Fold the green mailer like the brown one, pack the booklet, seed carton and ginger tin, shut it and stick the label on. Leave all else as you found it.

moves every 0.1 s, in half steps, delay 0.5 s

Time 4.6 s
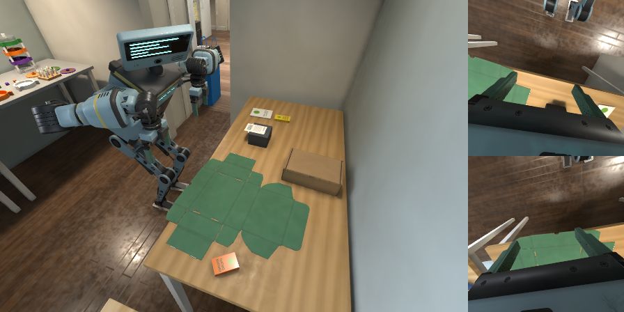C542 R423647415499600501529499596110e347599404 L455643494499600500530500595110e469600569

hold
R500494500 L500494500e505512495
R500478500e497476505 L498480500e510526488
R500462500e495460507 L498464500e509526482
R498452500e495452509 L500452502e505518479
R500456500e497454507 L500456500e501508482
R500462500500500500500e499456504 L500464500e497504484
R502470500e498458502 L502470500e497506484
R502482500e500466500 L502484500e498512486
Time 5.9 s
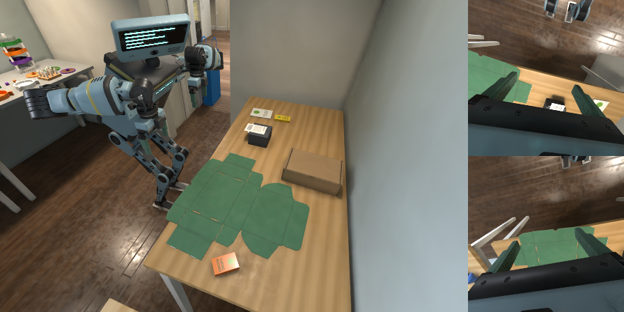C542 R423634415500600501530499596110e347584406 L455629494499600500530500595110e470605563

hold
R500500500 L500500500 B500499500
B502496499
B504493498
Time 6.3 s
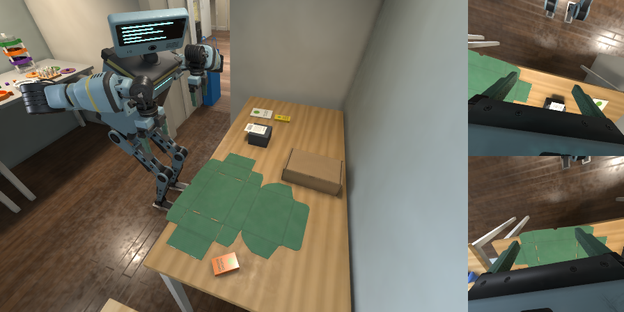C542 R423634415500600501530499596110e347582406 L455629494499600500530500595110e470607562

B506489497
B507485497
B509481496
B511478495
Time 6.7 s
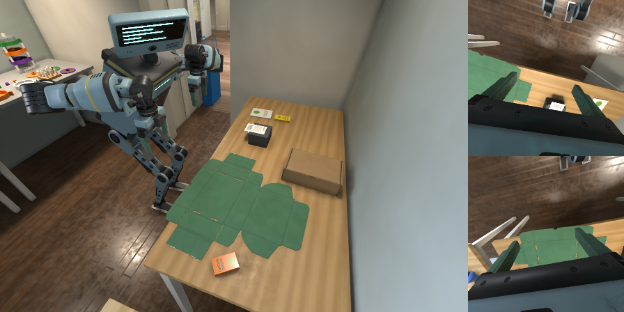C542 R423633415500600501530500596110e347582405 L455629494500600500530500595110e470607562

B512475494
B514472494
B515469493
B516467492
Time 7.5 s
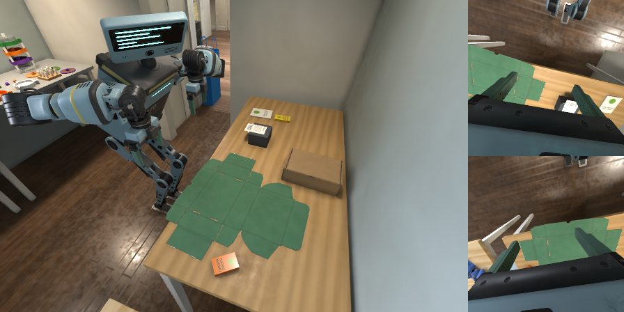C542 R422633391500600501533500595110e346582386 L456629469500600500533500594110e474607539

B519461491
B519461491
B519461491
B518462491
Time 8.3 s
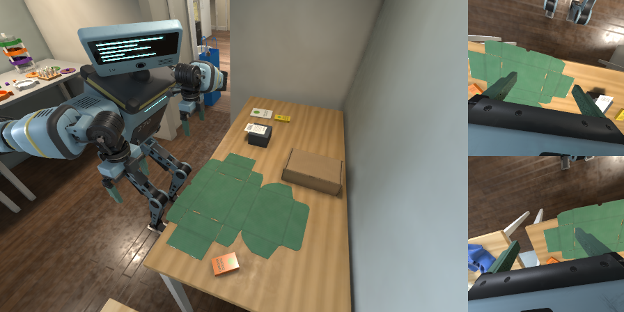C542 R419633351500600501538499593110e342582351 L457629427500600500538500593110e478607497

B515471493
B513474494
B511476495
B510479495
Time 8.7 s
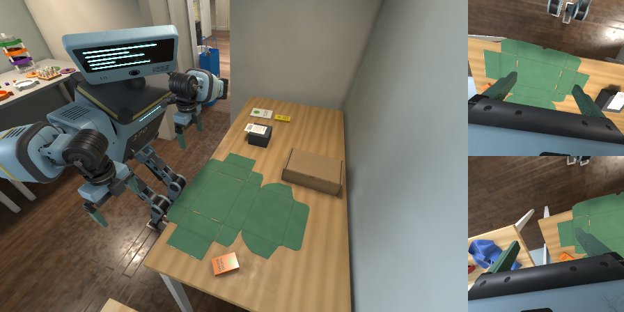C542 R417633335500600501540499592110e340582334 L457629410500600500540500592110e479607477

B509483496
B507486497
B505490498
B503494499
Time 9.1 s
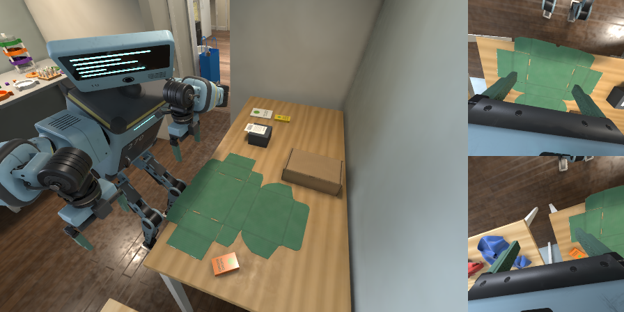C542 R415633320500600501541499591110e338582322 L456629394500600500542500591110e480607461

B501497499
hold
hold
hold
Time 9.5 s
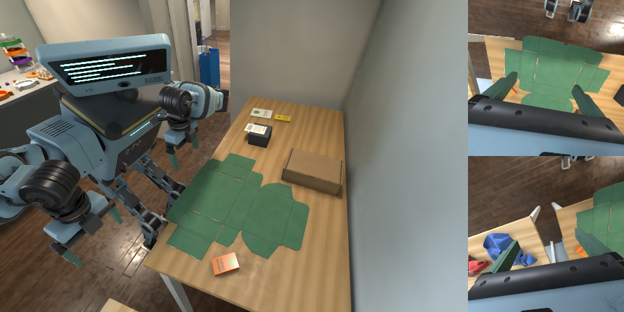C542 R414633313500600501542499591110e337582315 L456629387500600500543500590110e480607453

hold
hold
L502500498
L503500495496500499500
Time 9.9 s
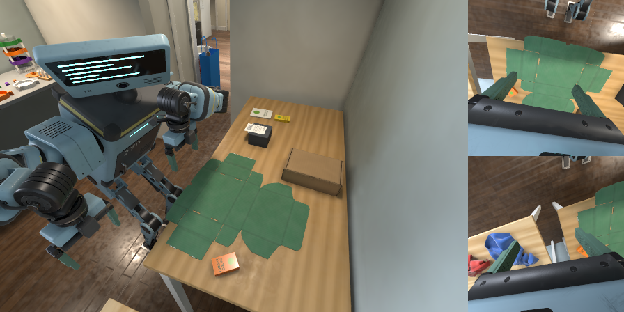C542 R414633313500600501542499591110e337582314 L456629387500600500543500590110e480607452

L509502490491500497500
L516502485487500496500
L521502480485500494500
L526502475479500493500
L534500470474500492500
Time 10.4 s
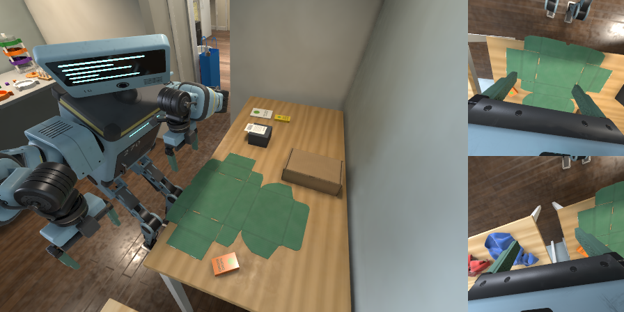C542 R414633313500600501542499591110e337582314 L456629386500600499543501590110e480607452

L541496467472502488500
L547492464467504485500e517502528
L550488461465506482500
L557480462460506478500
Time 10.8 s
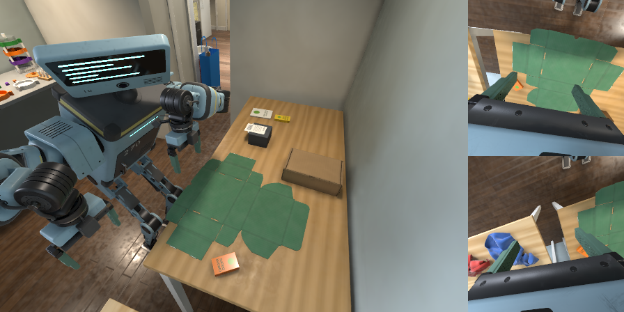C542 R414633313500600501542499591110e337582314 L461630381504599484543512589110e482608455

L561472462459508474500
L563462463456510469500
L564452467456512465500e519508543
L561444476455514461500
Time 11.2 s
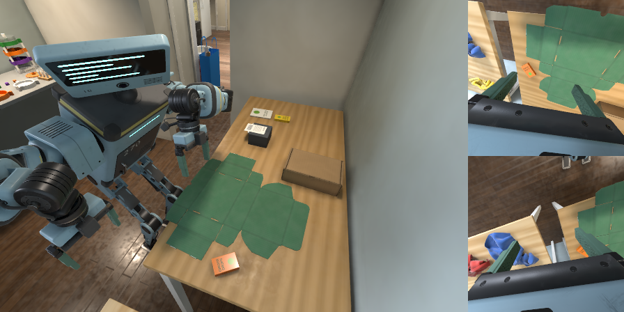C542 R414633313500600501542499591110e337582314 L471627373515591460548528583110e485610460

L556432483456516455500
L549426492457518448500
L538418500458520442500e515514554
L524416510459520438500e513512557
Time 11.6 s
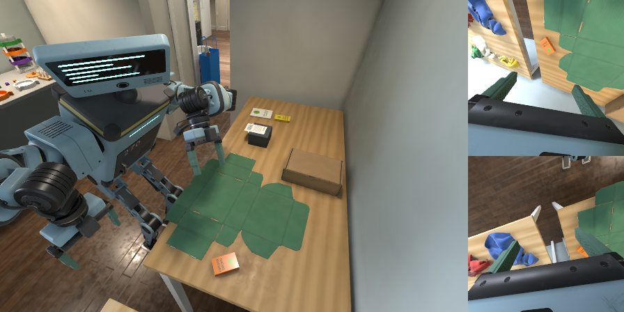C542 R414633313500600501542499591110e337582314 L483620366527572436560539569110e490613469

L508416521463522433500e511516557
L491424530466524429500e510520559
L478428540469522424500e508522563
L474440549473518423500e504518562
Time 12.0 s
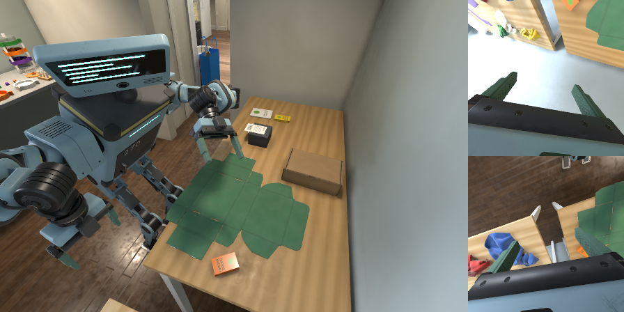C542 R414633313500600501542499591110e337582314 L494604364537534414582532547110e493616480

L477454555477512425500e502520562
L479470556484506426500e500518561
L479488556488504427500e496514563
L473498555492504428500e494514560
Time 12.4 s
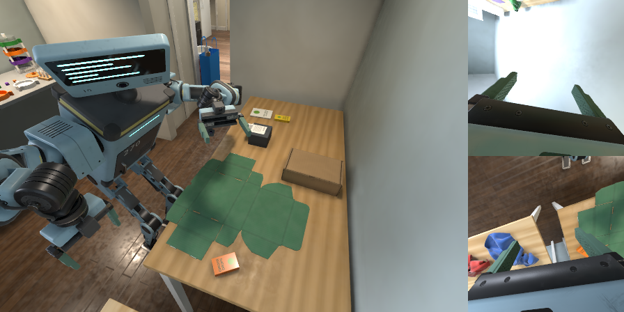C542 R414633313500600501542499591110e337582314 L492587370528492404596493528110e496620493

L466514552496504430500e491514558
L463530547500504429500e489512559
L465540544505502430500e487508557
L468554542509502432500
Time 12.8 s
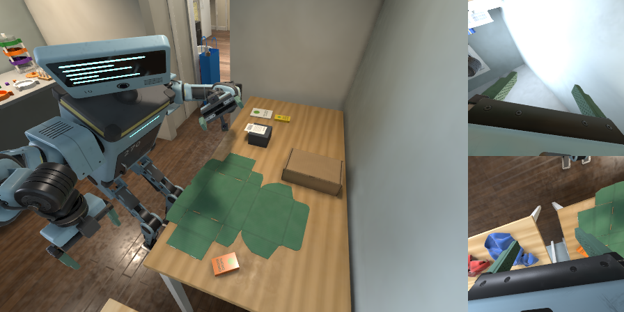C542 R414633313500600501542499591110e337583314 L488580382510468406580446526110e496622506

L470562539513502433500
L474568539516502437500
L480574536517502441500e483506545
L487578535519502444500e483508541
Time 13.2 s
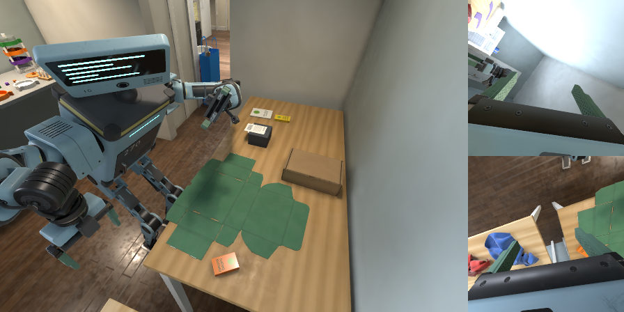C542 R414633313500600501542499591110e337582314 L480586393490468406543413525110e493625519

L496578535522502448500e482504539
L500576536522502450500e482502537
L504574534521500456500e482502537
L506566534520500460500e483500531
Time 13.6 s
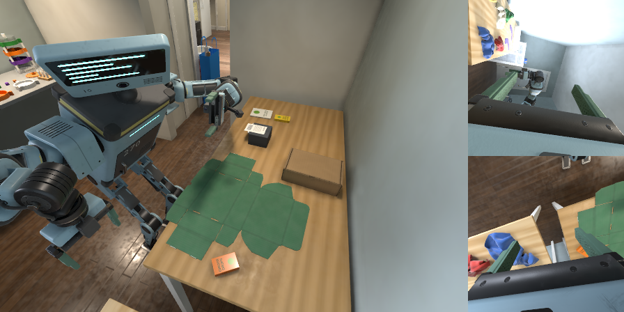C542 R413633313500600501542499591110e337582314 L474603403476489403492401513110e490626530

L509562533520500462500e484498527
L513556530519500466500e486498525
L513548528516498473500e486498523
L512542524514498477500e488500516
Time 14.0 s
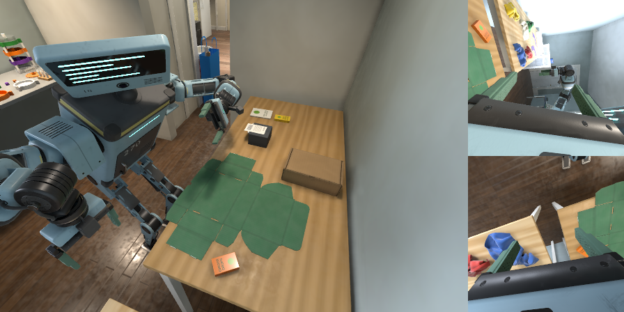C542 R414633313500600501542499591110e337582314 L474618410475510404461408500110e486627538

L511536520513500482500
L509528517512500484500
L508518513508500489500
L506510509505500493500
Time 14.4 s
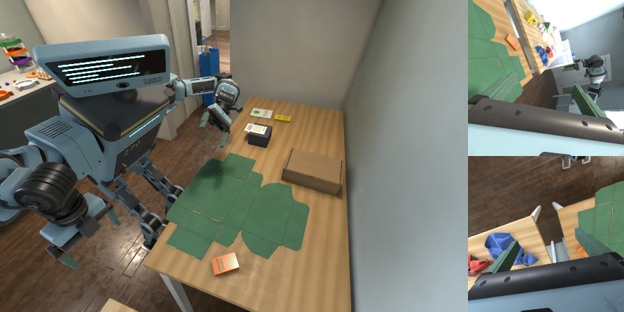C542 R414633313500600501542499591110e337582314 L477631417482530406437423488110e482627544

hold
hold
hold
hold
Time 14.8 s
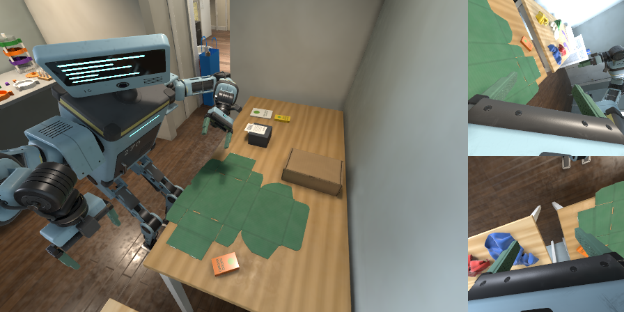C542 R414633313500600501542499591110e337582314 L479636420485538409430431483110e481626547

R504500497500502498500 L500500500
R509500492497506492500
R514500488496510488500
R519500483493514485500
R527498477492518479500
R532496474492520475500e486510500
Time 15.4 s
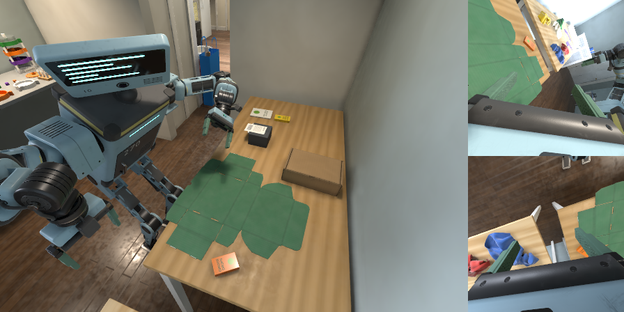C542 R414633313500600501543499590110e337582314 L479636421485539409429432482110e480626547

R538492471493524469500e484510501
R541486469492526465500e482516499
R547480464493528461500e481520497
R551476463494528454500e481526495
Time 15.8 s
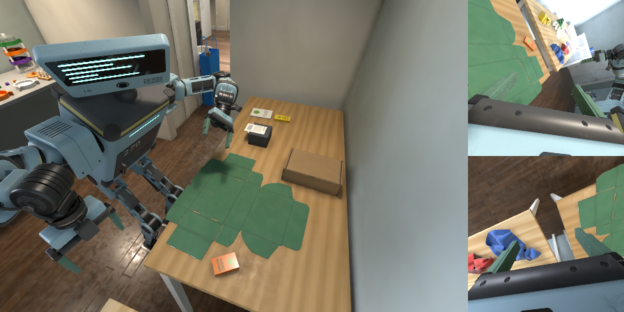C542 R418633309511599496552498586110e335585314 L479637421485539409429432482110e480626547

R553466463496528450500e479528495 L500500500
R555456467499526445500e481530495
R556446470500522441500e483534495
R555438477504518439500e485536494
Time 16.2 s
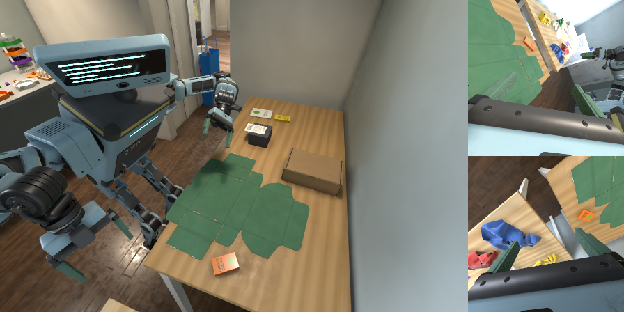C542 R428630301538591484567485573110e332587314 L479637421485539409429432482110e480627547

R554430483508514436500e487540492
R549422490509508434500e489542492
R544416499507502434500e490542491
R538414508505494434500e496546490
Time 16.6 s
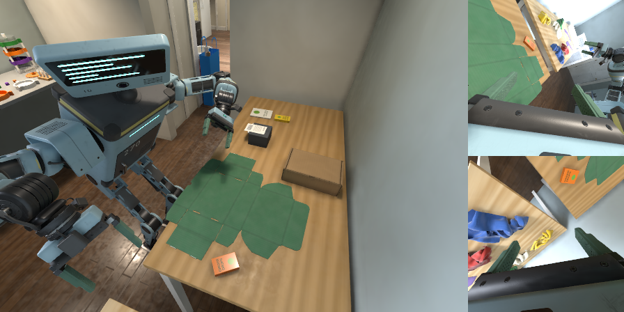C542 R440620294568569475567457560110e328593313 L479637421485539409429432482110e480626547

R531418513502486437500e500550490
R527426516494480442500e508556487
R525444514481478448500e517560483
R526470510467480461500e526558484
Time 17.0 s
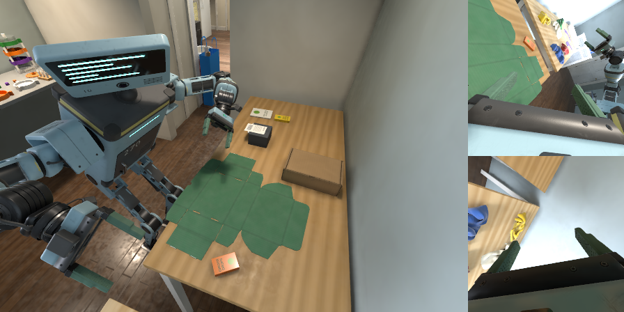C542 R451603293591531474541426554110e325602311 L479637421485539409429432482110e480626547

R530496507457486473500e534556484
R535514502450492480500e538548486 Le500500502
R541524505445496485500
R547530513441498487500
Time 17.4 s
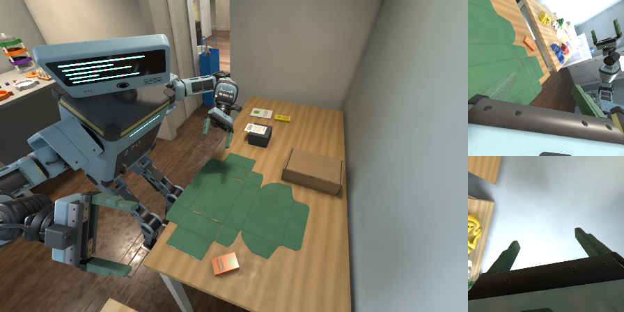C542 R456589296599491488500422563110e327613308 L479637421485539409429432482110e480626547

R550540522440498492500
R552538532440496492500
R552536542440494492500e551514492
R551538550441494489500e552508493
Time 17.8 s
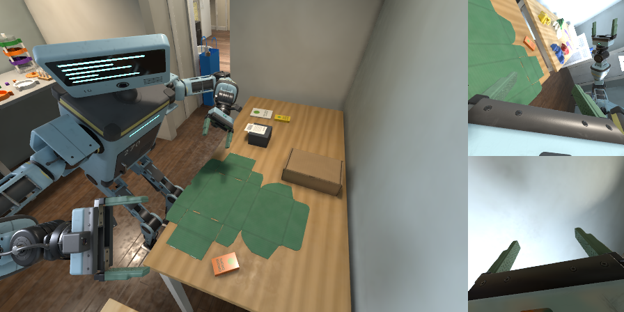C542 R463591297597475500487448584110e335623305 L479637421486539409429432482110e480626547

R548538555441492489500e552506495
R546538555442492491500e548498496
R542540558444490491500e546494496
R536536559448490490500e544494499
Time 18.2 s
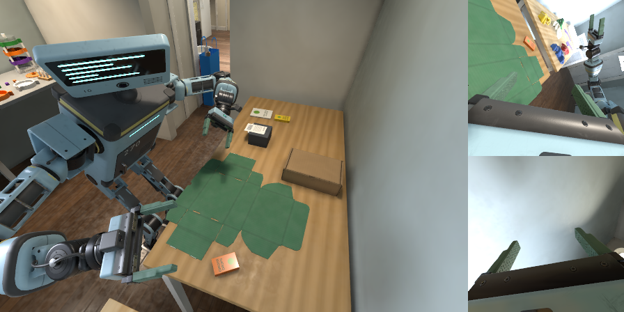C542 R474599304595472516481492598110e346628303 L479637421486539409429432482110e480626547

R531536556450488490500e545494501
R527534550452488490500e541490501
R524536547456488491500e533486501
R519530543460490492500e531486501
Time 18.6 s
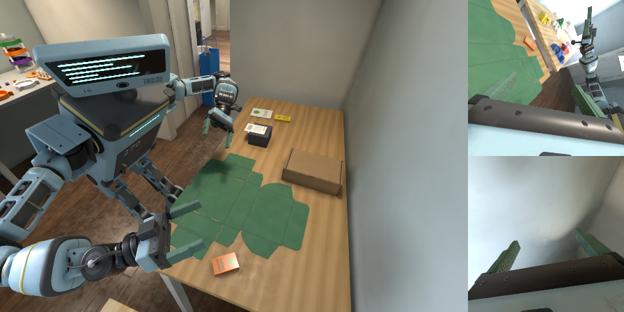C542 R484607317591475534476535591110e357629302 L479637421486539409429432482110e481627547

R516528536464490494500e525488502
R511524531470490493500e523488502
R508522525475492494500e521492503
R507516519479494495500e514490502
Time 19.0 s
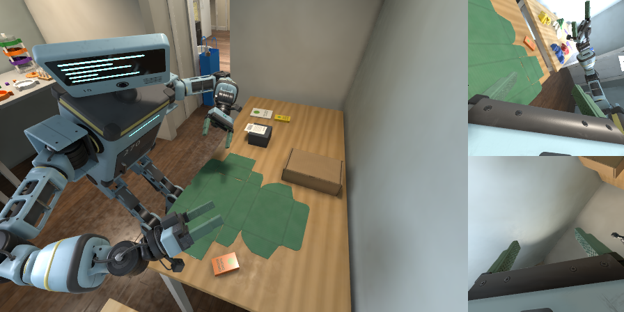C542 R490615328585483550473567569110e366627302 L479637421485539409429432482110e480626547

R504512513485496496500
R504510510492496499500
R501504504496498499500
hold
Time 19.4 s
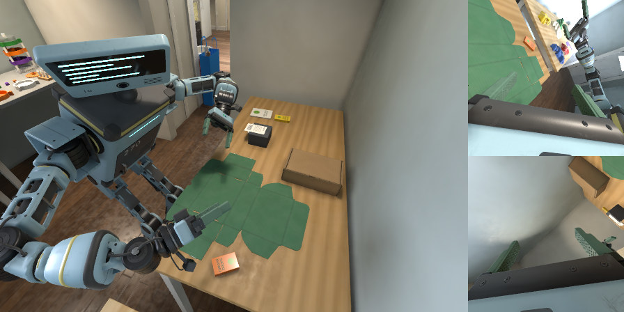C542 R493621335580492559473583548110e371625303 L479636421485539409429432482110e480626547

R500500500
hold
hold
R497540507471498509460
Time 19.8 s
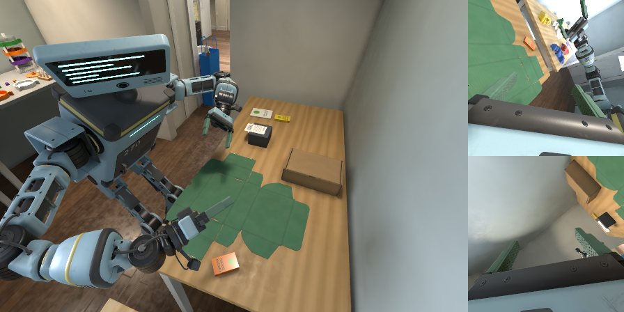C542 R494622337579494561473587542110e373624303 L479637421485539409429432482110e480626547

R496580511440496516460
R494590513430492520460
R496584513431488526473
R496578513434484529500e539418518
R496574511435482533500 L503506504502498498480
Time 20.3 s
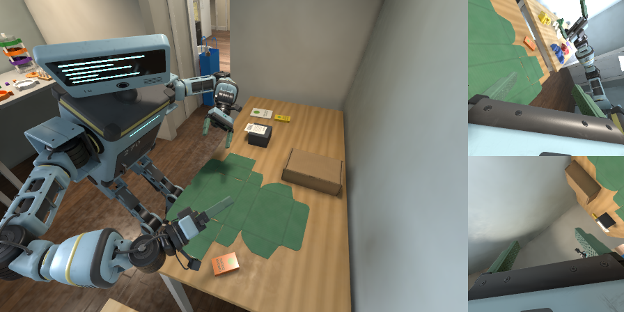C542 R493626338579501562471589535102e373622303 L479637421485539409429432482110e480626547

R495572509437478535500 L514540524512498484500
R495572509439476538500e573450539 L526576546523496468500
R496572511441472538500e578474540 L534594557530496463500
R496576511444468540500e589482550 L534596559532498462500
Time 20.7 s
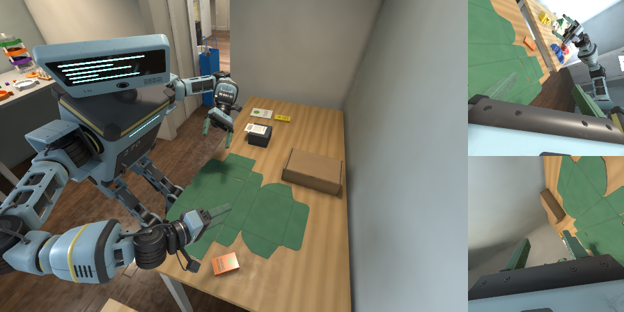C542 R492644340569545557455588485061e378608305 L479637421485539409429432482110e480626547

R496582511448464539500e597490559 L536596559535500464500
R496588513452462538500e593514558 L536596559535500464500
R494602515463464533500 L534596557537500466500
R492610515474468525500 L534596557535502468500
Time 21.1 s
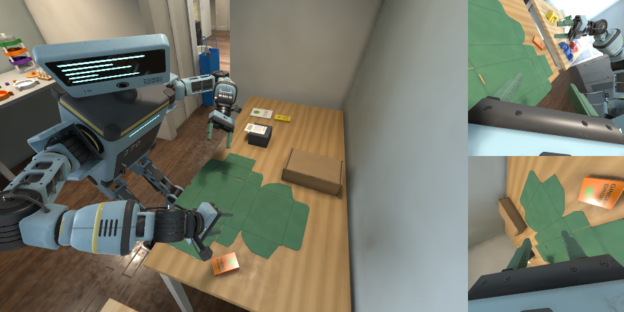C542 R491660342542582538442557441061e393597312 L484650429496553415418450472090e477626552

R495584509486482512500 L533594555529502477500
R499548504 L531588552522502484500
R500530500500500500500 L518566534511500492500
R500526500 L506542511
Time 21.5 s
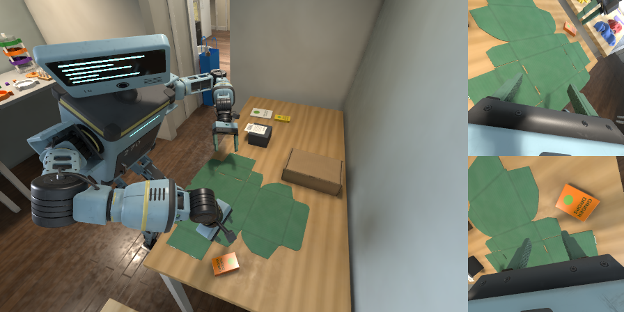C542 R490676344513598515450520415061e412600324 L491668440511569429409478464090e473628556

R500518500e501516496 L500530500
Re499510494 L500528498
L500518500
L500508502502500500500
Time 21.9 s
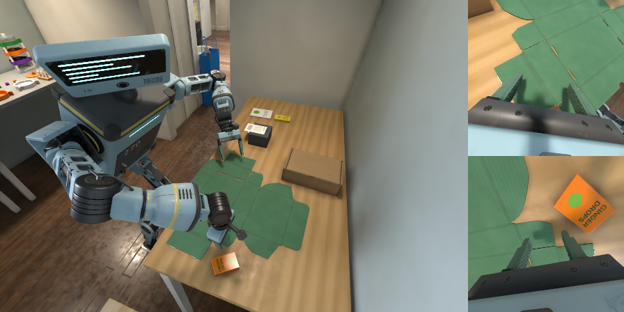C542 R489692346503600508459508409061e418606328 L497689451522579442407499464090e471631558

hold
hold
R500502500
R500506500
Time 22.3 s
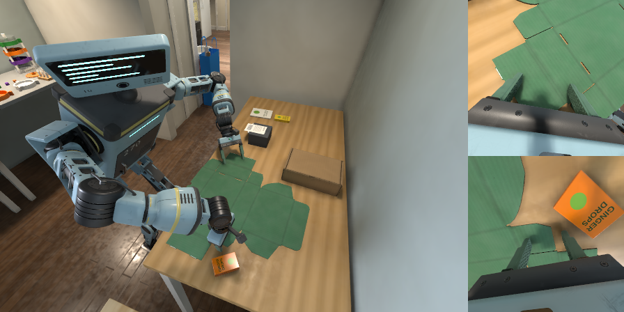C542 R489694346503600508459508409061e418608327 L497693451522578442407499464090e471633557

R500510500
R502510500
R502500500 L500500500500500500500
hold
hold
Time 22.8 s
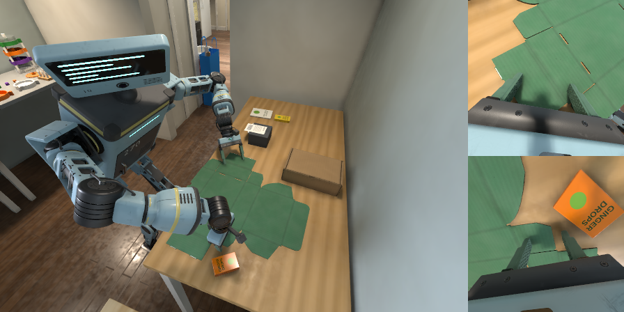C542 R489695346503600508459509409061e418608327 L497693451522578442407499464090e471633557

hold
hold
hold
R511502514 L500510500
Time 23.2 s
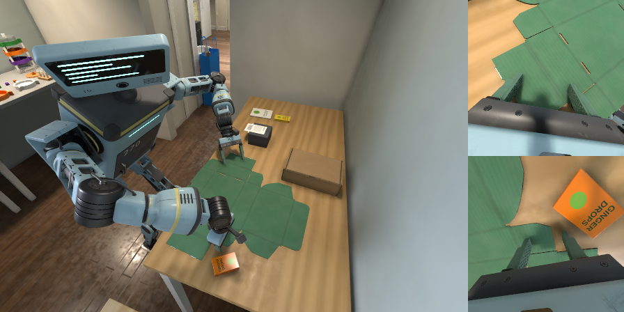C542 R489695346503600508459508409061e418609327 L497693451522578442407499464090e471633557

R520502525 L500518500
R521502527 L500520500
R513502518500498502500
R509500515502498500500
R507496515
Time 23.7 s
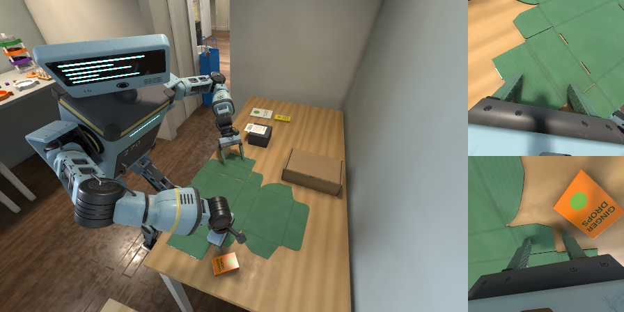C542 R489695347503600508459508409061e418609328 L497693451522578442407499464090e471633557

R504490513
R505484515
R505472517
R506462521
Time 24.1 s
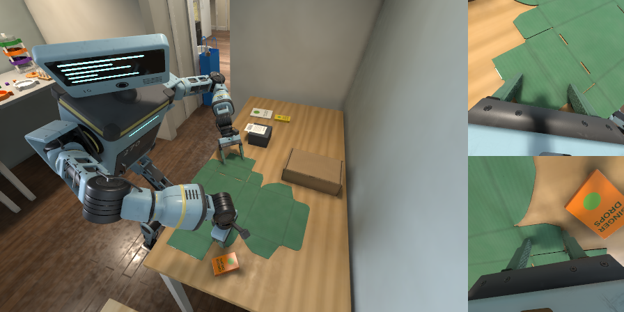C542 R492695349502600507460507409062e421610331 L497693451523578441407499463090e471633558

R508460525
R508468523508500501468
R496500490524500500500
R485532460540498499500
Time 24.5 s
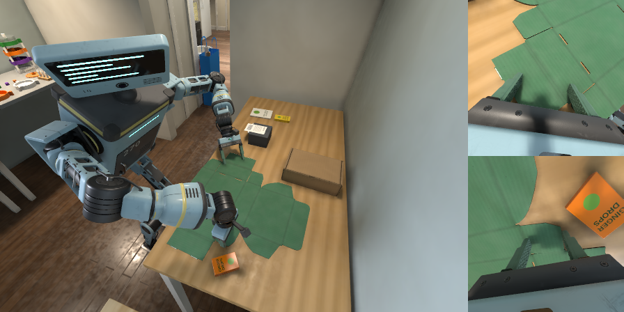C542 R492692350503600506460507409062e421607331 L497693451523578441407499463090e471633558

R488542462547494500500
R497522472545494501500
R504514487543494501500 L500520500
R505514493539494502500
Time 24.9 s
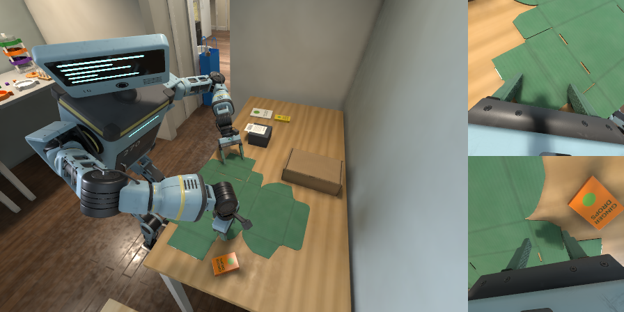C542 R493684351503600509460509409050e419606329 L497693451523577441407499463090e471633558

R508502511529494503500
R512486526517494505500
R514476538511494506500
R515478542511494506470
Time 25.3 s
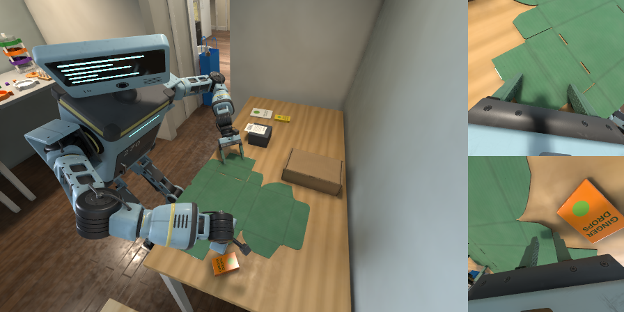C542 R491690345501591541463538415030e416621325 L497693451523577441407499463090e471633558

R516480546511492506500
R512484538511492506500
R507494517507496505500
R500504502
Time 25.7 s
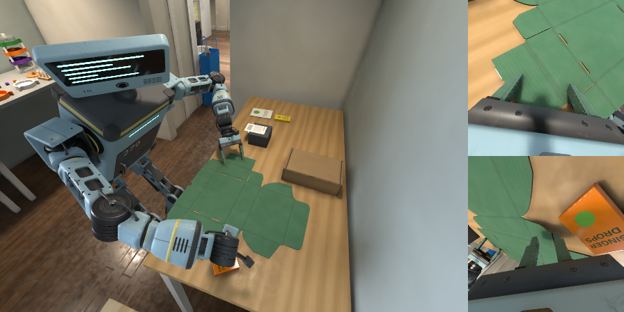C542 R493688348496582558466553423030e421626330 L498693452523577441407499463090e471633558

R498506500
hold
hold
R496502501504498487500
